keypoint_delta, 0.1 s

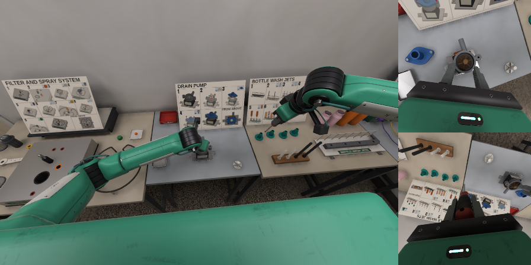R 305 406 367, 5 94 34, -89 20 -41, 33. L 3 628 395, 18 89 42, 92 -1 -39, 44. Base. Head -5 53. Camera 1622, 0 80 60, 100 0 0

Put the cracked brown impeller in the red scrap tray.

R500500500471506487529493514 L503514506486500506514500495 B500500500 E499499
